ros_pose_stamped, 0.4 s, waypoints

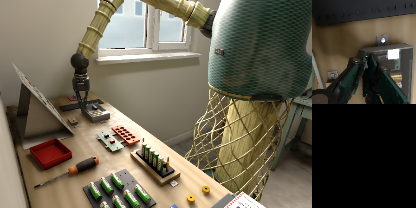R 795 -323 57, 1 -1 -100, -99 17 -2, 7. Base. Camera 872 729 484, -41 -83 -38, -91 42 6
pose: {position: {x: 0.7948, y: -0.3234, z: 0.0569}, orientation: {x: -0.644, y: 0.765, z: -0.008, w: 0.003}}
gripper: {position: 0.0073}
base: {forward: 0.0000, left: 0.0000, turn_left: 0.000}

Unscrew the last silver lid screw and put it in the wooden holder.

pose: {position: {x: 0.7821, y: -0.3275, z: 0.0574}, orientation: {x: -0.917, y: 0.399, z: -0.004, w: 0.001}}
gripper: {position: 0.0000}
